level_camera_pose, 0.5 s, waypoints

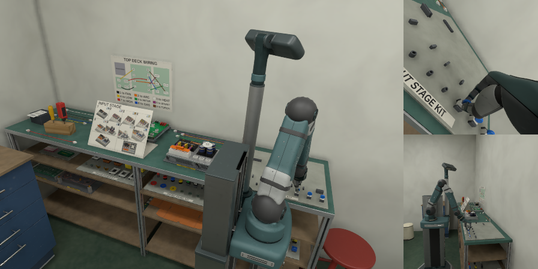R 520 818 1037, 23 97 -1, 37 -8 93, 0, tips 15 38 124, 16 54 125, 6 44 67. Base. Camera 867, 2 45 89, 100 -4 0
R630705509523597499537492593000t500500500i500500500m500500500 B500500500

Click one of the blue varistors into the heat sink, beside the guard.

R633686507521598493539499592000t501508497i501492498m500500496 B500500499
